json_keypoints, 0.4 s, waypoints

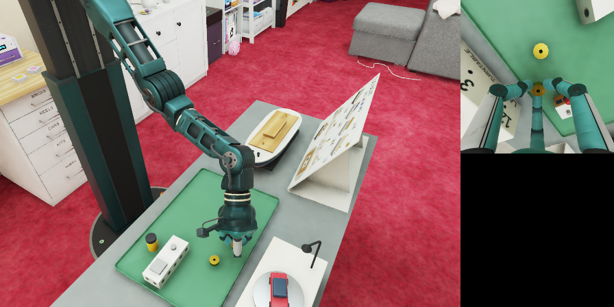R 636 -79 826, 0 0 -100, -66 75 0, 20, tips 0 -17 152, 17 10 152, -16 9 153. Base. Camera 902 -424 1516, -48 58 -66, 76 65 1
{"arm": {"points": [635.9, -78.8, 946.1, 649.2, -93.6, 826.1, 622.7, -63.7, 826.1], "thumb": [0.0, -16.8, 152.3], "index": [17.3, 10.0, 151.8], "middle": [-15.6, 9.0, 152.6]}, "base": [0.0, 0.0, 0.000]}

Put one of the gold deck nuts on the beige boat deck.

{"arm": {"points": [635.7, -78.8, 985.0, 644.1, -88.2, 865.0, 627.4, -69.3, 865.0], "thumb": [0.0, -6.8, 148.3], "index": [5.7, 3.9, 146.3], "middle": [-2.1, 1.0, 145.6]}, "base": [-0.1, 0.0, 0.000]}
